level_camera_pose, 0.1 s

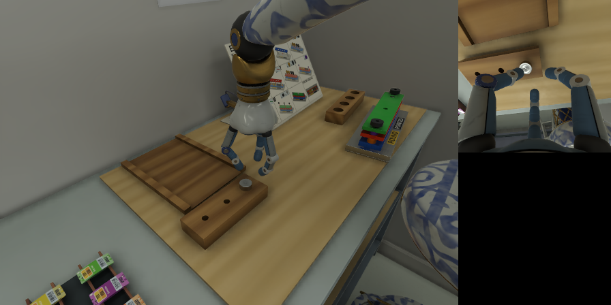R 36 325 446, 0 100 0, 99 0 10, 42, tips 0 -29 147, 25 14 147, -25 14 146. Base. Camera 425, -3 55 83, 100 5 0
R509581362500600500599500510042t500500500i500500500m500500500 B500500500

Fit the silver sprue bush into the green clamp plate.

R506582360500600500598500519042m501500500
